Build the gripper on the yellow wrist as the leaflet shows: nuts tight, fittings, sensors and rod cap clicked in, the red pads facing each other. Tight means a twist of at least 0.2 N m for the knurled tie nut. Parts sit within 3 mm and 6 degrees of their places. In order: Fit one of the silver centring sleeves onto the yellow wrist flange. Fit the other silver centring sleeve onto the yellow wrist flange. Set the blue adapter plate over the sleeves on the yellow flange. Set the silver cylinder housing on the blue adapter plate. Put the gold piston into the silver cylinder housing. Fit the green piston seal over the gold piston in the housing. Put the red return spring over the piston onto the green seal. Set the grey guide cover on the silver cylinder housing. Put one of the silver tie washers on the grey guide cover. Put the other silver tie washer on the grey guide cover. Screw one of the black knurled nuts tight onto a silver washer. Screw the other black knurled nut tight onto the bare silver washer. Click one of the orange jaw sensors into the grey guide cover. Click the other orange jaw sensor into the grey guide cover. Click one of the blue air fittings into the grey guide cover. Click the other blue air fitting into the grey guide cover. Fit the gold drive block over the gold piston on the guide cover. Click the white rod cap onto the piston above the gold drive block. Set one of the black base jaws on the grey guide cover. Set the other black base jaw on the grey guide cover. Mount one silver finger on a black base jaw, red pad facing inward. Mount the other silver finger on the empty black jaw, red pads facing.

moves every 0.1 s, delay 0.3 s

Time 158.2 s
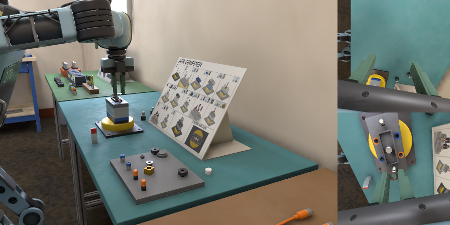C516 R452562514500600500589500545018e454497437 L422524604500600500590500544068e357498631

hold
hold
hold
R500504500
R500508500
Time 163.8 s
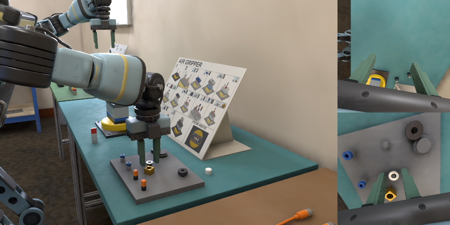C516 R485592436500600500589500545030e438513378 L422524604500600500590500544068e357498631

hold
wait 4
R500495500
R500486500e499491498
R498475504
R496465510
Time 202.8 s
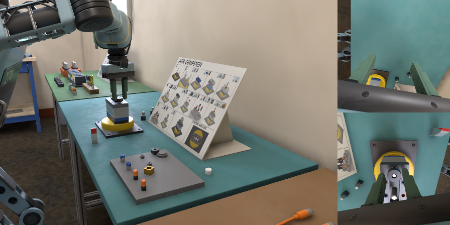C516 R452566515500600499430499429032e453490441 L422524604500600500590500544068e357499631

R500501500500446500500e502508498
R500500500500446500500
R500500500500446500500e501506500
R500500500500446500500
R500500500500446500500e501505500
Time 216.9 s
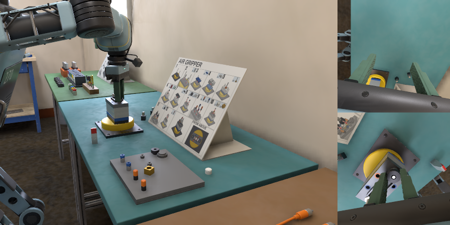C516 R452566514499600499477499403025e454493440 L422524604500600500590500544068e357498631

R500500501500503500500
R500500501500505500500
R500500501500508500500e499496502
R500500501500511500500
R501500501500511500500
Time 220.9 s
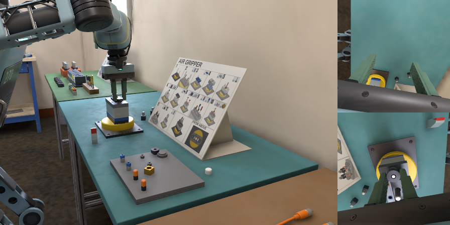C516 R452566515499600499412499452025e452489441 L422524604500600500590500544068e357498631

hold
R500501500500498500500
R500501500500487500500
R500500500500474500500
R500500500500463500500
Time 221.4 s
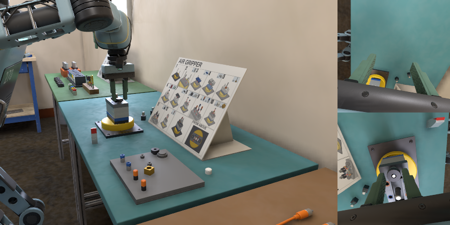C516 R452566515500600499412499452033e452489441 L422524604500600500590500544068e357498631

R500500500500457500500
R500500499500454500500e501504499
R501500499500454500500
R500500500500455500500
R500501500500454500500
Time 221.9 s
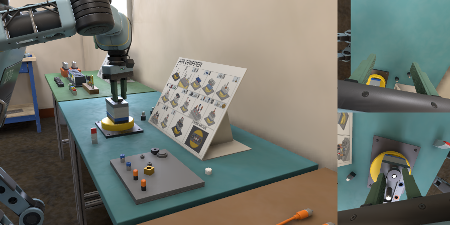C516 R452566515499600499456499410033e453492440 L422524604500600500590500544068e357498631

R500500500500454500500e501504499
R500500500500456500500
R500500500500460500500
R500500500500468500500
R500500500500482500500
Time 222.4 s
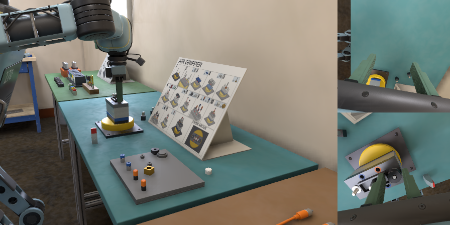C516 R452566515499600499532500405033e454495439 L423524604500600500590500544068e357498631

R500500500500493500500
hold
hold
R500500500500501500468
Re499495502
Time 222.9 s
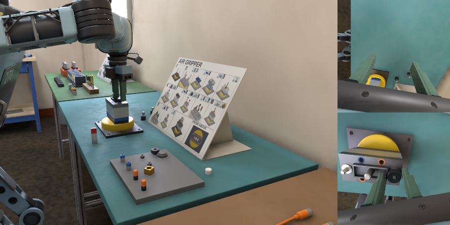C516 R452566515499600499572500431033e454497439 L422524604500600500590500544068e357499631

hold
hold
R499500501500502500500
R499500501500515500500
R499500501500529500500
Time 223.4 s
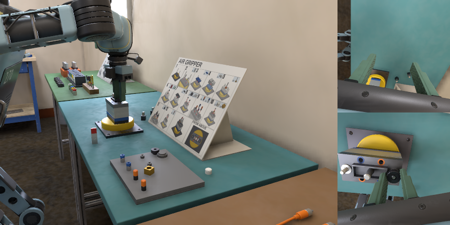C516 R452566515499600499572500431025e454496439 L423524604500600500590500544068e357498631

R499499501500535500500
R499499501501534500500
R499500501501527500500e499494500
R499500501500519500500
R499500501500513500500
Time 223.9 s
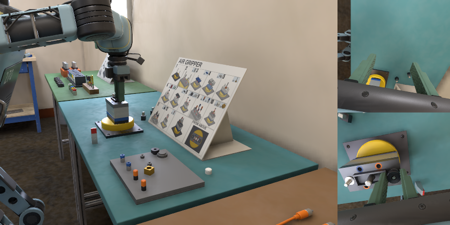C516 R453566515500600499544499410025e454496439 L423524604500600500590500544068e357498631

R499500501501509501500
R500500501501505501500
hold
R500499501500501500500
hold
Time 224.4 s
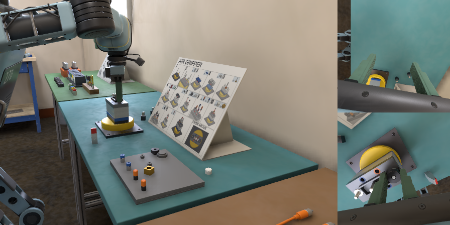C516 R452566514500600499513499401025e454494439 L422524604500600500590500544068e357498631

hold
R500499501500502500500
R500499501500505500500
R500499501500509500500
R499499501500511500500
R499500501501511500500
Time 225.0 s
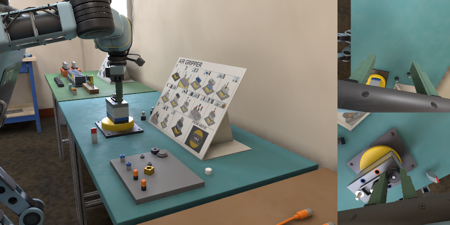C516 R452566514499600499509499400025e454494439 L422524604500600500590500544068e357498631

R500500501501509500500
R500500501500506500500
hold
hold
R500499501500503500500
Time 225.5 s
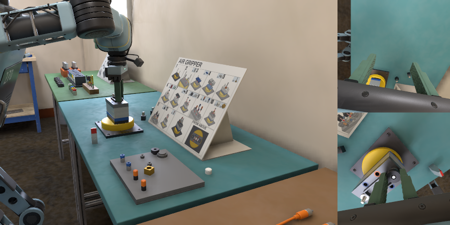C516 R452566514499600499493499400025e454494439 L422524604500600500590500544068e357498631

R500499501500505500500
R500499501501509500500
R500499501501513500500
R500500501500512500500
R500500501500509500500
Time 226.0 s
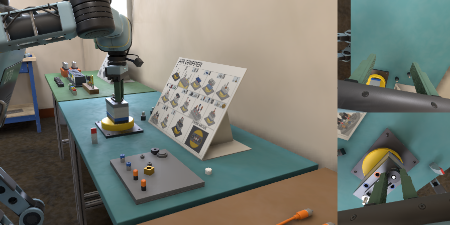C516 R452566514499600499486499401025e454494439 L422524604500600500590500544068e357498631

hold
hold
R500500501500516500500e499496502
R500500501500531500500
R501500501500536500500
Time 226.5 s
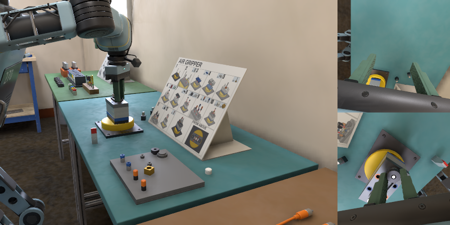C516 R452566515499600499474499404025e454493439 L422524604500600500590500544068e357498631

R501499501500535500500e498492501
R501499501500528499500
R501499501500518499500
R500500501501512500500
R501500501501508500500
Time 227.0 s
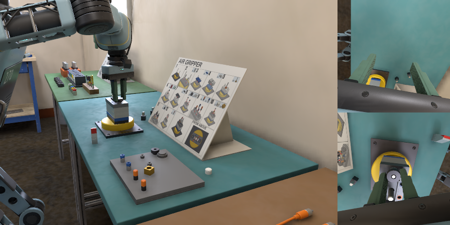C516 R452566515499600499428499431026e453491440 L422524604500600500590500544068e357499631

R501500500500504500500
hold
hold
R501500500500502500500
R501500500500505500500
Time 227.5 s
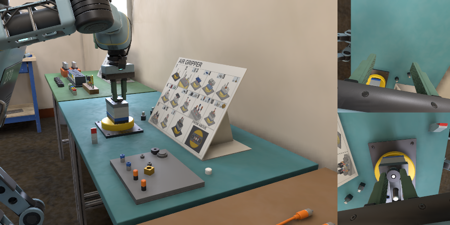C516 R452566515499600499417499444025e453490440 L422524604500600500590500544068e357498631

R501500500500509500500
R500500501500511499500
R500499501500511499500
R500499501500509500500
hold
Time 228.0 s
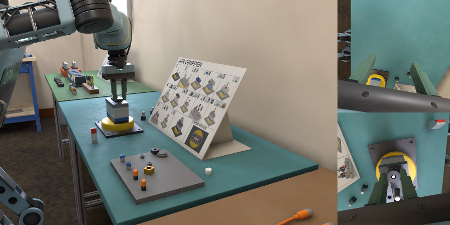C516 R452566515500600499412499453025e453490440 L422524604500600500590500544068e357498631

hold
R500499500500501500515
R500499500500501500507
R500500500500501500500
hold
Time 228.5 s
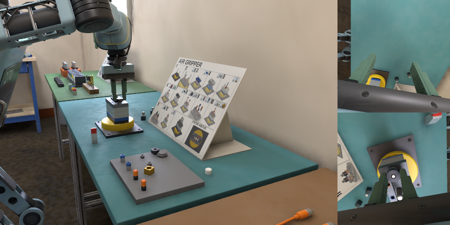C516 R452566515499600499408499460026e453490441 L422524604500600500590500544068e357498631

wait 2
R500499500
R500492500
R501483499
R503474493500497500500
R508472486500494500500e498486483
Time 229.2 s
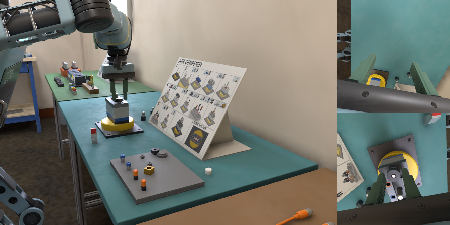C516 R452566515499600499408499461032e453489441 L422524604500600500590500544068e357498631

R516485474500491500500e500493473
R522501463500488500500e502503465
R525512457500487500500e502509461
R526512457500486500500e500510462
R525513458500485500500e498511463
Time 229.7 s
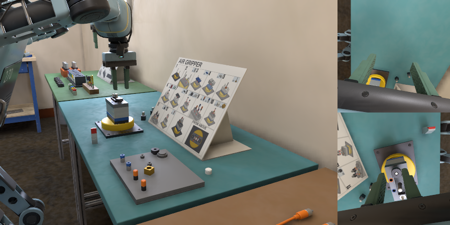C516 R457556506500600500413500451032e452485429 L422524604500600500590500544068e357498631

R524513458500485499500e497512467
R525513458499485499500e495511467
R525514458499485500500e494510470
R525515458500485500500
R525513458500485500500
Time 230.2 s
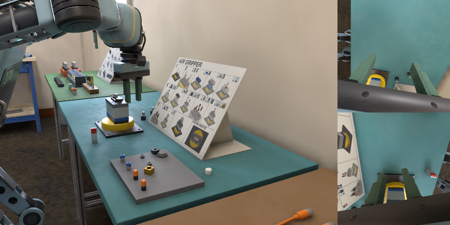C516 R470562486500600500428500431032e452490412 L422524604500600500590500544068e357498631

R523517460500487500500
R521522464500488499500
R515529475499490499500e498514491
R508533487499493500500e501513499
R503528496e503510504
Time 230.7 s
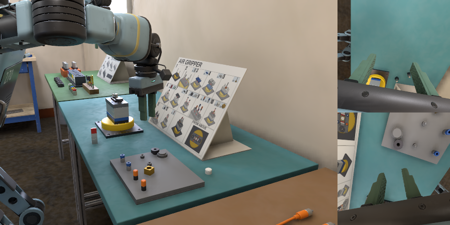C516 R484570463500600500449500414032e448497396 L422524604500600500590500544068e357499631

R501519499
R500510500
hold
hold
R500507500500500500504
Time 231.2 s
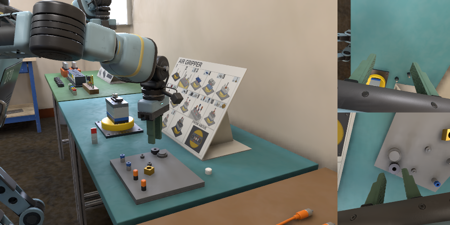C516 R488584456500600500459500409032e448503395 L422524604500600500590500544068e357498631

R500515499
R500516499
R500512500
R499506500
R499502500
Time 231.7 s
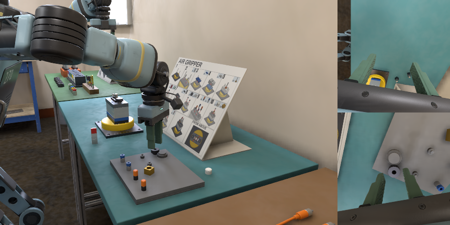C516 R488588456500600500459500409036e448506395 L422524604500600500590500544068e357498631

R500500500
hold
R500500500500500500464
hold
hold
hold
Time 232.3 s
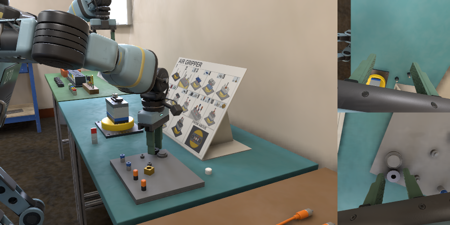C516 R488592456500600500459500409036e449507396 L422524604500600500590500544068e357498631

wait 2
R500498500
R500491500
R500481501500499500500
R497470506500495500500
R492462514500491500500e499482501
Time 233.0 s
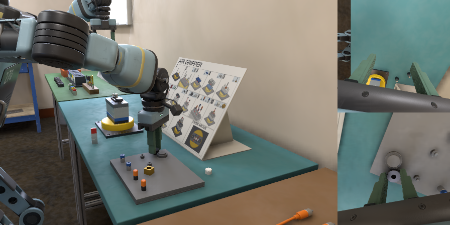C516 R488591456500600500459500409025e449507396 L422524604500600500590500544068e357499631

R485465526500488500500e502481509
R479473537500486500500e506484519
R477478542500484500500e508487525
R476479544500482500500e508488527
R476481542500482500500e507489528
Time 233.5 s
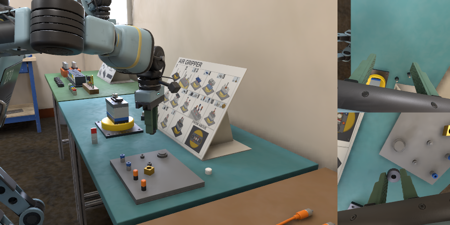C516 R484576462500600500470500404025e448500396 L422524604500600500590500544068e357498631

R477480541500482500500
R478481540500482500500
R478483539500481501500
R478482539500481501500e502489532
R478481538500482500500
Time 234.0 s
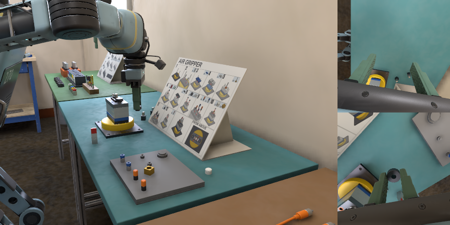C516 R470563487501600500507500400025e453492415 L422524604500600500590500544068e357498631

R477480540501482500500
R477481541500482500500
R477481541500482500500
R476480543501482500500e494491541
R475481544501483500500e490490542
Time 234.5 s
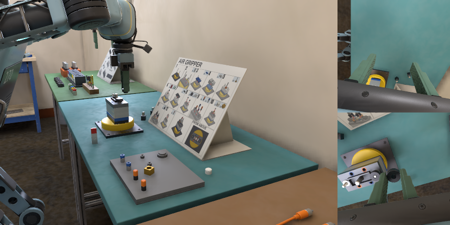C516 R458553508500600500541500409025e453488434 L422524604500600500590500544068e357498631

R476485542500485499500
R481503533500488500500
R488522521500491500500
R495527510501495500500
R499521503
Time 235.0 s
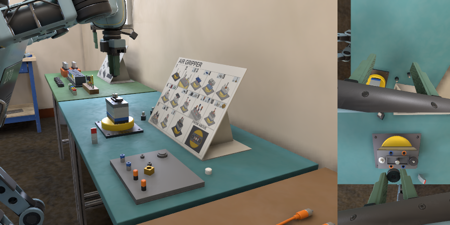C516 R445544529500600500566500425025e449484452 L422524604500600500590500544068e357498631

R500511500
R500503500500500500500
hold
hold
R500508499499500500500
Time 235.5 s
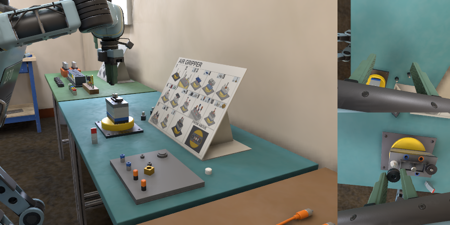C516 R442554535500600500572500431025e448491458 L422524604500600500590500544068e357498631

R500516499e500504503
R500518500
R500516500
R500512499
R500508500
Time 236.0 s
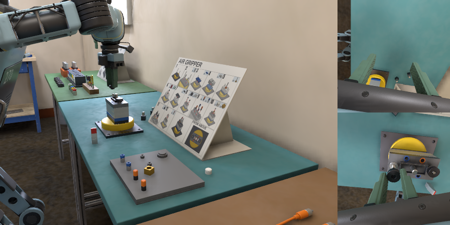C516 R442559535500600499572500431025e448492459 L422524604500600500590500544068e357498631

R500503500
hold
hold
R500503500
R500507500
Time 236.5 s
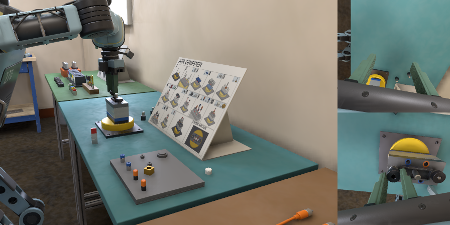C516 R442563535500600500572500431025e449495459 L422524604500600500590500544068e357498631

R500506500
hold
hold
R500501500499514500500
R500501500499530500500
R500501500500540500500e498493502
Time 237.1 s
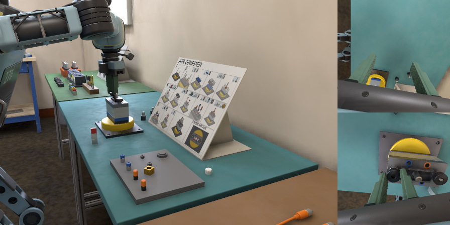C516 R442565535500600500572500431025e449496459 L422524604500600500590500544068e357498631

R500501500500546500500
R500501500500548500500
R500501500500548500500e498493501
R500501500500549500500
R500501500500549500500
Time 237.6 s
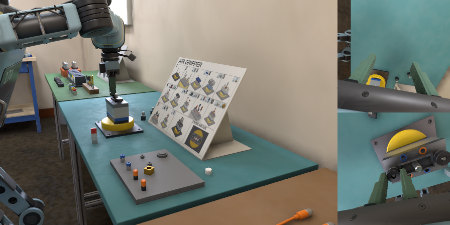C516 R442565535500600499515499401025e448493460 L422524604500600500590500544068e357498631

R500501500500548500500e497491501
R500501500500547500500
R500501500500542500500
R500501499500535500500
R500501499500520500500
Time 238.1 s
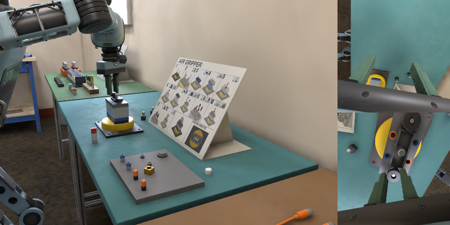C516 R442565535500600499437499422025e447489461 L422524604500600500590500544068e357499631

hold
hold
R500501499500500500515
R500501499500500500507
R500500500500497500500e499498501
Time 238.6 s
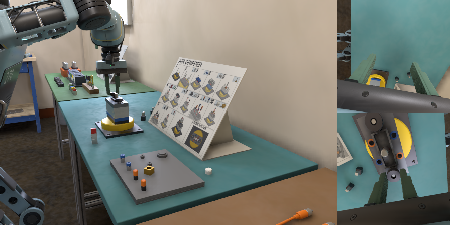C516 R442565535500600499407499463025e446488461 L422524604500600500590500544068e357499631

R500499501500484500500e499499502
R500499501500469500500
R500501500500457500500
R501500499500451500500
R500500499500449500500e502505499
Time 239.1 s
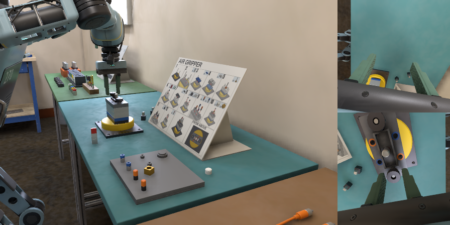C516 R442565535500600499415499448032e447488461 L422524604500600500590500544068e357498631

R500500500500447500500
R500500500500448500500
R500500500500448500500
R500501500500447500500e501505500
R500501500500447500500
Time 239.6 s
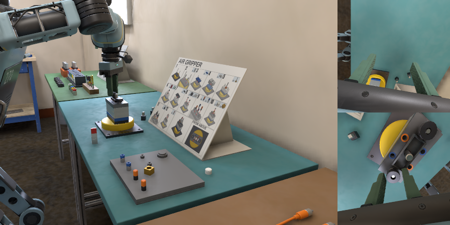C516 R442565535500600499483499402032e448492460 L422524604500600500590500544068e357499631

R500499500500448500500
R500500500500448500500e502507498
R500500500500447500500
R500500500500447500500e501505499
R500500500500448500500
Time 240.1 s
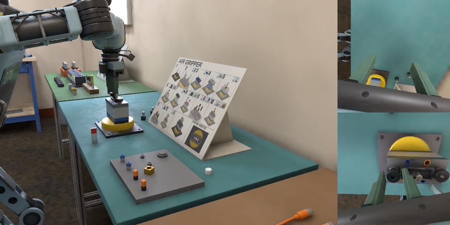C516 R442565535500600499573500432032e449496459 L422524604500600500590500544068e357498631

R500501500500448500500e500503501
R500501500500448500500
R500500500500448500500
R500501500500447500500e501504499
R500500500500447500500
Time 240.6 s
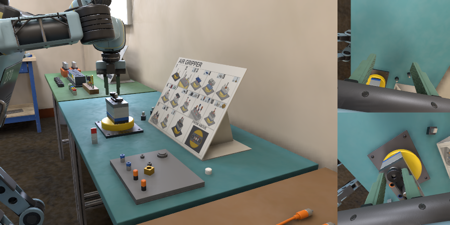C516 R442565535500600499597501525032e450499459 L422524604500600500590500544068e357498631

R500499500500448500500
R500500500500448500500e500502500
R501500500500447500500
R500500500500448500500
R500501500500448500500e501504498
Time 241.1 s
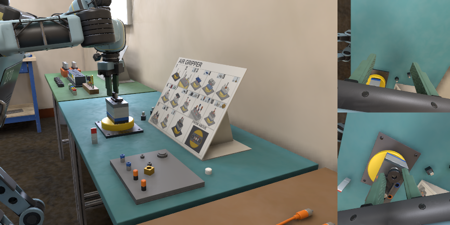C516 R442565535500600499532501595032e450502459 L422524604500600500590500544068e357499631

R500500500500448500500
R500500500500447500500e500501499
R500500500500448500500
R500500500500455500500
R500501500500463501500
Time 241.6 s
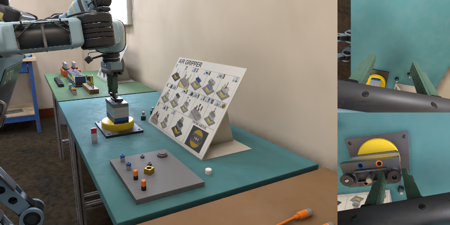C516 R442565535500600499437501578032e450504459 L422524604500600500590500544068e357499631

R500500500500478500500
R500500500500493500500
hold
R500500500
hold
